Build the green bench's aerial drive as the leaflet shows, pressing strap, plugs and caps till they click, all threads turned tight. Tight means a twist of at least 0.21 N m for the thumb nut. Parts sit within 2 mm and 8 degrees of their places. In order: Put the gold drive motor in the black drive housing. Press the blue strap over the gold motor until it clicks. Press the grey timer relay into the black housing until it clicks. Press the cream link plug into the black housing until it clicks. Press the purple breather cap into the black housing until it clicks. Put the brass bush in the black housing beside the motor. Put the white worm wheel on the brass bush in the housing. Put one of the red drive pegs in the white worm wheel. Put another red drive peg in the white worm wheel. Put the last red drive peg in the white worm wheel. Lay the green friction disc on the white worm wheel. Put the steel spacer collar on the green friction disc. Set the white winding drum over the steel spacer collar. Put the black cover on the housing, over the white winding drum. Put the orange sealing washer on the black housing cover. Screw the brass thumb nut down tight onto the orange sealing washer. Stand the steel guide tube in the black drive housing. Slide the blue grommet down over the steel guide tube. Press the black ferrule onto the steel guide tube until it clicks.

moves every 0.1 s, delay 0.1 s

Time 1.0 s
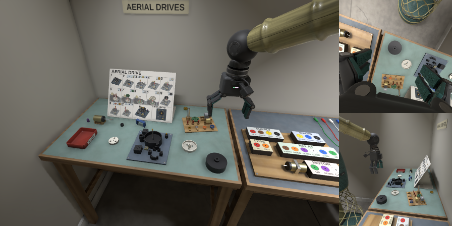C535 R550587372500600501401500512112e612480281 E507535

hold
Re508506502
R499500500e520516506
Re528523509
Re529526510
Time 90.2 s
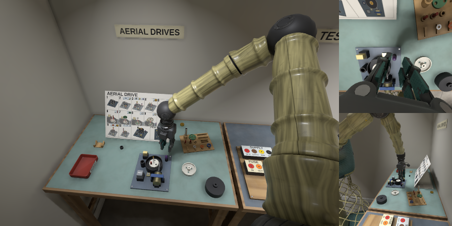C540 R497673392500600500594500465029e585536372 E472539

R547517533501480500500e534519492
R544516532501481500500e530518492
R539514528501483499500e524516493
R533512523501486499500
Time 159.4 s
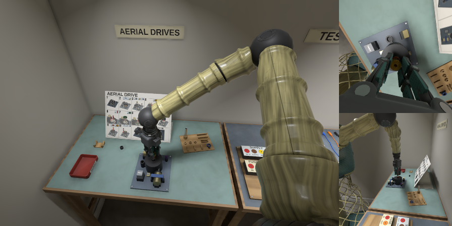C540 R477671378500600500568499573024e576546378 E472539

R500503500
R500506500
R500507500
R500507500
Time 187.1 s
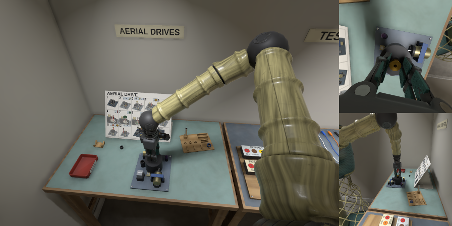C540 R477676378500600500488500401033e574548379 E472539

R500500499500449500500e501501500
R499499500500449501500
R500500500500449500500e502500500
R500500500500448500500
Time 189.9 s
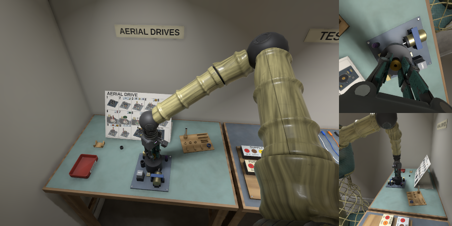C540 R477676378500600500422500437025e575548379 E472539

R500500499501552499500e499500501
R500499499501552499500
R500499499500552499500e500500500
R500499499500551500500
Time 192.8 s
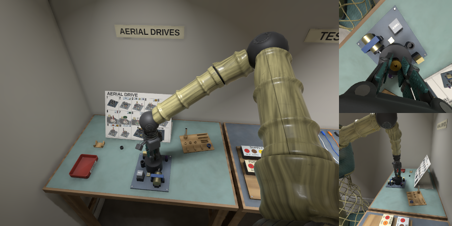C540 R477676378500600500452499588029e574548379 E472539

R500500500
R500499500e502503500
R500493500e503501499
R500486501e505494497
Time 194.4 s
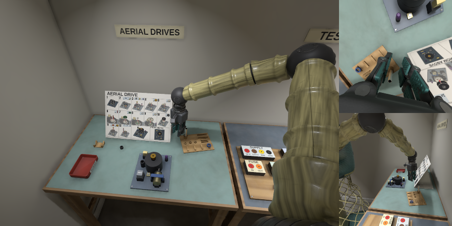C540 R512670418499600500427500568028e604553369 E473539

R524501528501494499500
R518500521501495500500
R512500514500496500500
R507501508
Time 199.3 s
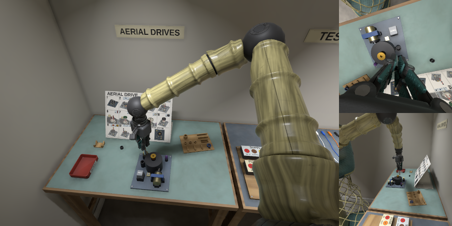C540 R465662382501600500420500560007e567542379 E473539

R496516497e492509504
R499510499
R500504500
hold
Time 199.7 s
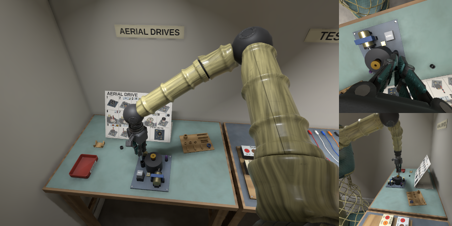C540 R461668380500600500420500560007e562545381 E472539

hold
R500504500
R499508500
R499509499
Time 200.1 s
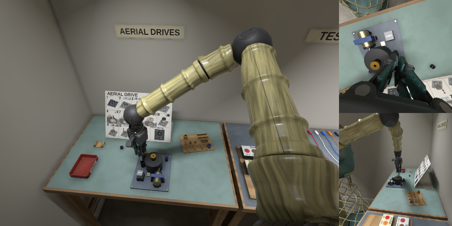C540 R462669380500600500420500560007e562545381 E473539

R499508499
R500507499
R500505500
R500503500
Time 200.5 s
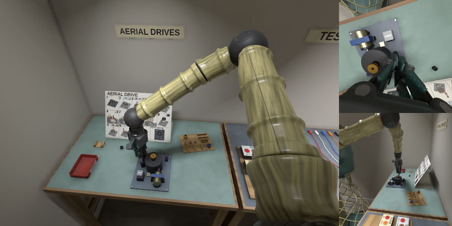C540 R461673380500600500420500560007e560547382 E473539

hold
hold
R500507500
R500511500e498508502
R500515500e498511503
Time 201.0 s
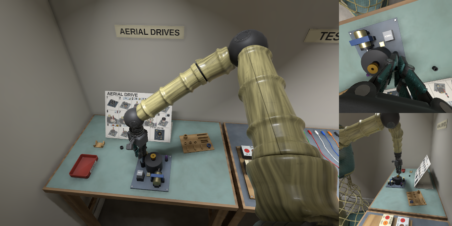C540 R461674380500600500420500560007e559547382 E473539

R500517500
R500516500
R500513500
R500509500
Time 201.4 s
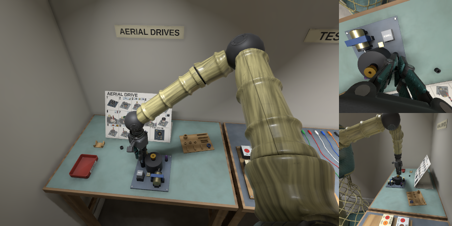C540 R461678380500600500420500560007e558550383 E472539

hold
hold
R500505500
R500502500500500500512
R500501500
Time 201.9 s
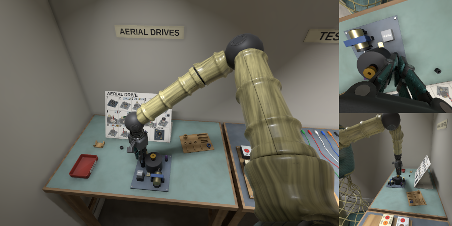C540 R461678380500600500420500560007e558550383 E472539

hold
hold
R500498500
R500493500
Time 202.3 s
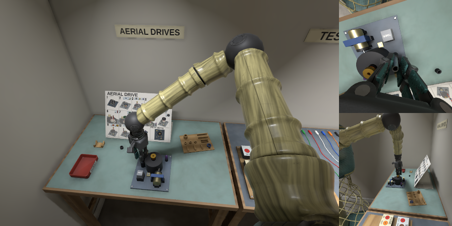C540 R461678380500600500420500560020e558550383 E473539

R500485500e508495498
R501475500
R502469500500497500520
R507473503500486500500
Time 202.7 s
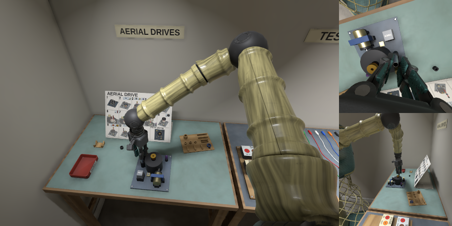C540 R462672380500600500420500560020e561547382 E473539

R513483506499476500500e521496495
R516495509499471500500e523504497
R518502510500470500500e520508498
R518505509500469500500e518507498
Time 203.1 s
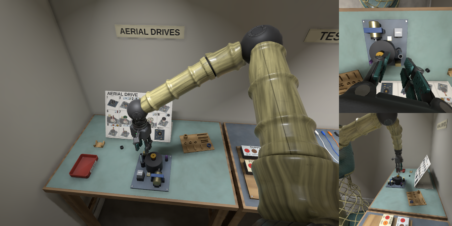C540 R466664383500600500406500534040e569544379 E473539

R517505508500469500500e518507498
R517505508500469500500e517507498
R518505509500469500500e518506497
R518506509500469500500e517506497
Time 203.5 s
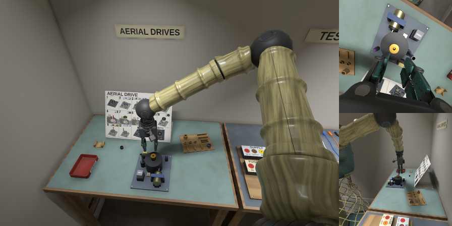C540 R474667386500600500401500488040e577547379 E473539

R518505509500469500500e516508497
R518505509500469500500e517506496
R519505509500469500500e516507496
R520505509500468500500e518505495
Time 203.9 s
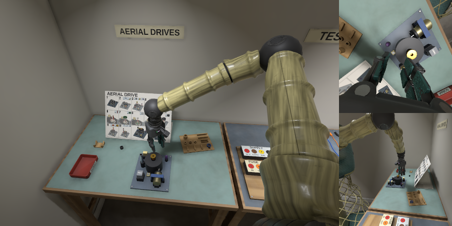C540 R482669390500600500417500445040e585550377 E472539

R521506510500468500500e518506495
R523507510500469500500e519507494
R525507511501469500500e521508493
R529508511501469500500e524508491
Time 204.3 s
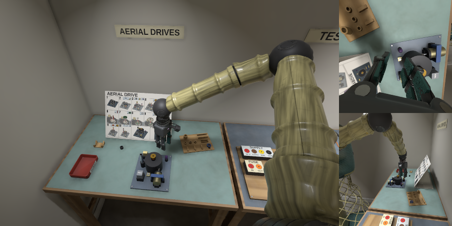C540 R492672395500600499451500413040e593553374 E472539

R533509512500469500500e528508489
R540511514500470500500e532510486
R548513515500473500500e536512483
R553514515500482500500e538512480
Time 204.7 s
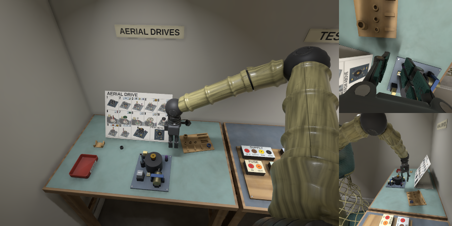C540 R506676400500600500495500400040e605556369 E472539

R555514515500490500500e538513478
R555515514e537516477
R553514512e536517476
R548513511
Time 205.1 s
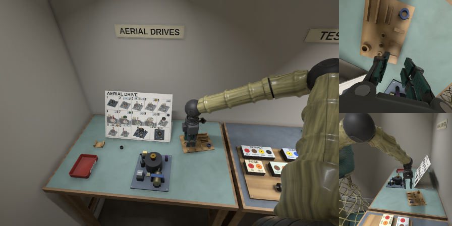C540 R530682407499600500514500401040e622562360 E472539

R543512510
R534509509
R526506506
R517504504
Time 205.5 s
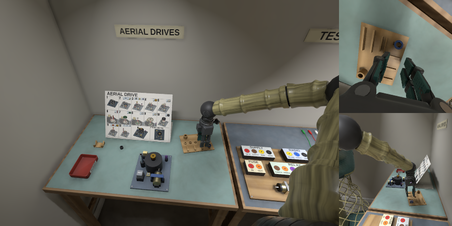C540 R549687411499600500513500401040e633568351 E472539

R510502502
R504501501
hold
R499499499
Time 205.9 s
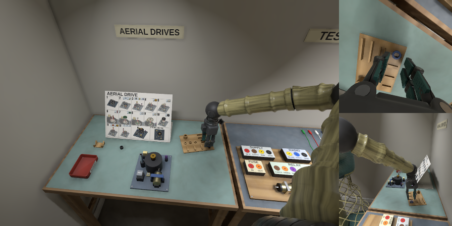C540 R554689413500600500513500401040e635569349 E472539

hold
hold
hold
R500504500500499500493
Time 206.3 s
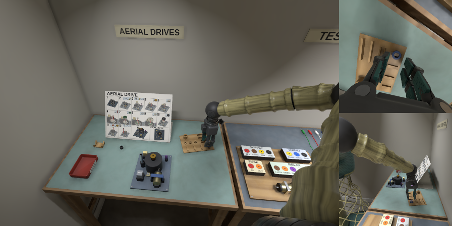C540 R554689413500600500513500401040e635569349 E472539

R500509500
R500513500
R499514500e494504506
R500511500e496505504
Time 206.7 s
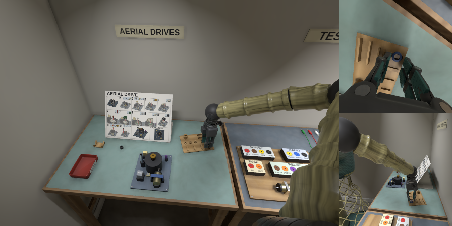C540 R554693413500600500514500401033e634569351 E472539

R500507499
hold
R499500499
R499499500500500500481
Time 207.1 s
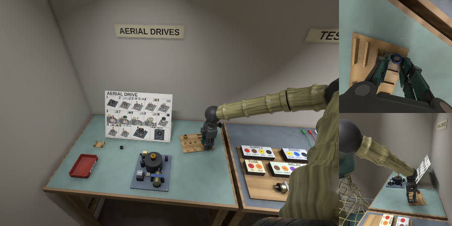C540 R554696413500600500514500401033e633570352 E472539

hold
hold
R500500499
hold
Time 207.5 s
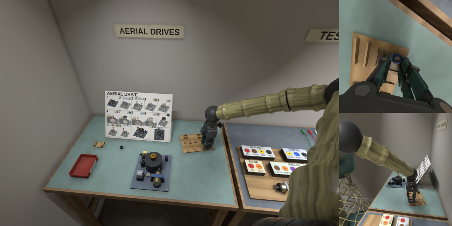C540 R554696413500600500514500401025e632570352 E472539

hold
R499494499
R498486499
R491475498
R481469495
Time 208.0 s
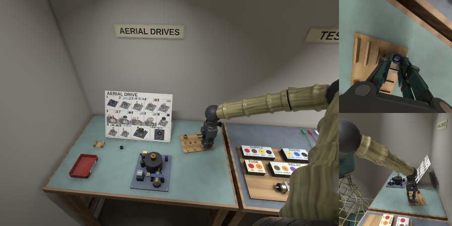C540 R554693413500600500514500401024e634569351 E473539

R466473491e490490508
R453481489e477488519
R445486487e468485525
R444488486e464485526
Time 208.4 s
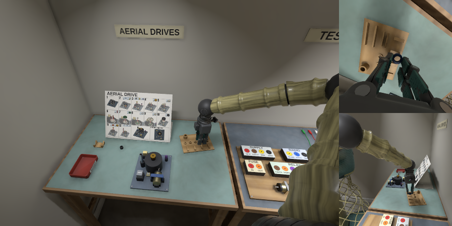C540 R541682410500600500514500401024e629565354 E472539

R445489485e462485525
R445488485e460486524
R445488484e460488522
R445488482500500500500e459489521
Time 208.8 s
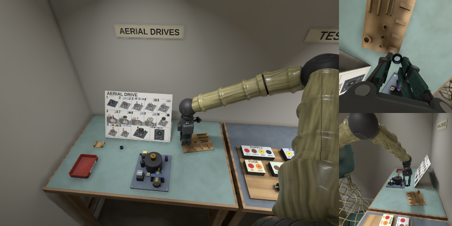C540 R517677404500600500514500401024e613558365 E472539

R446488481e459489519
R447488481e456490518
R447488480e456490516
R447489478e455490514
